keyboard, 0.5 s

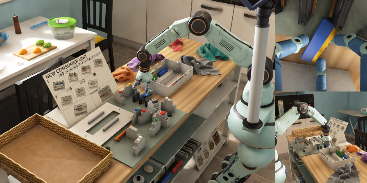R 36 1040 1604, 0 100 0, -59 0 80, 48, tips 0 -32 147, 28 16 146, -28 16 146. Base. Camera 1074, 0 54 84, 100 0 0

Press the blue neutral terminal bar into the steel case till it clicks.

> f7 x2 thumb 0 3 0 index -2 -1 0 middle 2 -1 0
